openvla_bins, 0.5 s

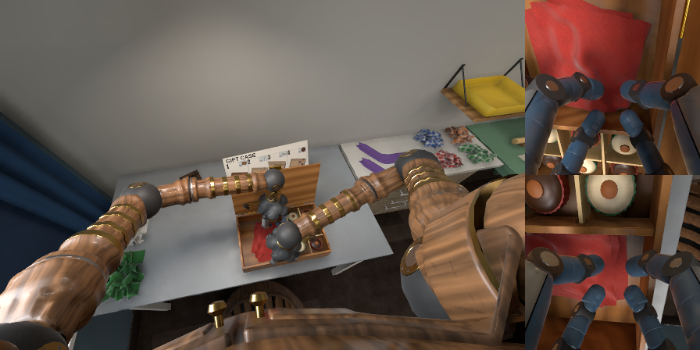R 78 319 887, -2 47 88, -57 72 -40, 38, tips 0 -26 179, 28 6 180, 2 31 181, -26 0 179. L 47 205 946, 3 66 75, -82 -41 40, 32, tips 0 26 179, 26 0 179, 0 -26 179, -26 0 179. Base. Camera 1010, 0 -56 -83

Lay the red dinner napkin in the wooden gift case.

125 113 108 128 128 128 43 128 128 128 126 123 128 127 123 126 128 128 128 84 116 92 145 126 129 42 128 128 128 128 128 128 128 128 128 128 128 128 128 128 128
